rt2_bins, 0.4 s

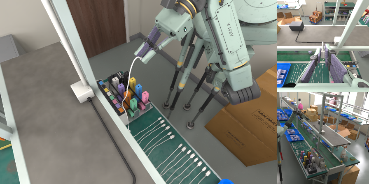R 499 -438 643, 53 -63 -57, -76 -65 0, 11. Base. Camera 831 -431 928, -57 -4 -82, -8 100 0

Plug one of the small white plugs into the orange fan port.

0 128 128 128 128 128 128 255 128 128 128
